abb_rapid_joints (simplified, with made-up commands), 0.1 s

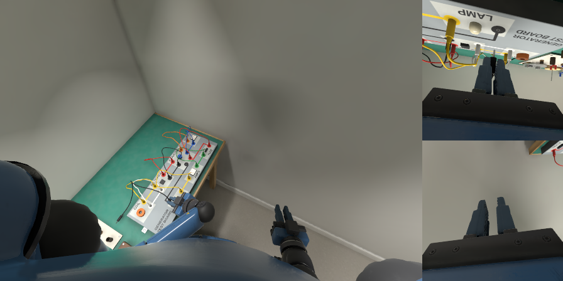R joints 0 -62 144 -1 -21 1, 284 -216 274, 87 0 -49, 0 100 0, 18. L joints -44 -19 102 -48 -108 113, 291 229 104, 22 77 -60, -96 28 1, 10. Torso joints 824. Base. Camera 102 11 919, 57 9 -82, 16 -99 0
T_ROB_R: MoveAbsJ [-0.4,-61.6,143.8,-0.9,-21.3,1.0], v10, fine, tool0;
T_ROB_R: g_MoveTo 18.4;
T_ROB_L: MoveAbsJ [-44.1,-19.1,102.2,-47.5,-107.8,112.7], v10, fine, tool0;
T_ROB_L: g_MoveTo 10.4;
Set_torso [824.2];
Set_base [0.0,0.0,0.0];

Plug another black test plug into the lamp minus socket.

T_ROB_R: MoveAbsJ [-0.5,-61.5,143.7,-1.2,-21.3,1.4], v20, fine, tool0;
T_ROB_L: MoveAbsJ [-46.7,-18.3,96.7,-47.1,-105.4,117.3], v300, fine, tool0;
T_ROB_L: g_MoveTo 0.0;
Set_base [0.1,0.0,0.0];
